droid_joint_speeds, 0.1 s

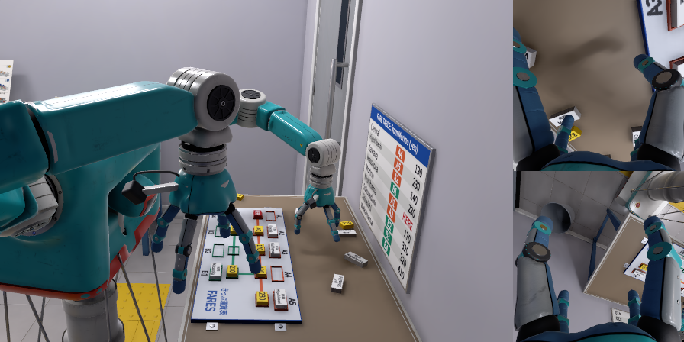R joints 123 92 -94 119 -59 95 154, 368 -330 1118, 0 0 -100, 22 98 0, 126, tips 0 -73 123, 72 0 123, 0 72 123, -72 0 123. L joints 85 53 -86 82 -84 76 -105, 555 252 873, 0 -1 -100, -87 -49 0, 107, tips 0 60 123, 96 0 109, 0 -60 123, -94 0 110. Torso joints 408. Base. Camera 480 -838 1435, -8 93 -35, 99 10 3

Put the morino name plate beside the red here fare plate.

[0.00, 0.00, 0.00, 0.00, 0.00, 0.00, 0.00, 0.00, 0.000, 0.000, 0.000, 0.000, 0.000, 0.000, 0.000, 0.000, 0.000, 0.000, 0.000, 0.000, -0.09, -0.31, 0.09, -1.21, 0.12, 0.14, -1.79, 0.15, 0.000, 0.000, 0.000, 0.000, 0.000, 0.000, 0.000, 0.000, 0.000, 0.000, 0.000, 0.000, 0.000, 0.000, 0.000, 0.00]
